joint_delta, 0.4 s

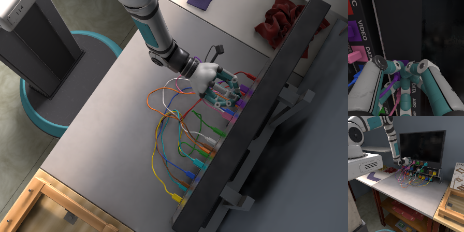R joints -12 64 103 11 -66 56, 756 99 238, 98 2 -22, 13 -85 51, 7, tips 0 -20 145, 2 -7 136, 8 5 139, -4 4 137, -19 7 143. Torso joints 875. Base. Camera 748 -244 1274, -11 19 -98, 85 53 1

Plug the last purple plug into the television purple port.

R500464544498523509504t500497500i503500501m501503500r498502501l498498500 B500500500
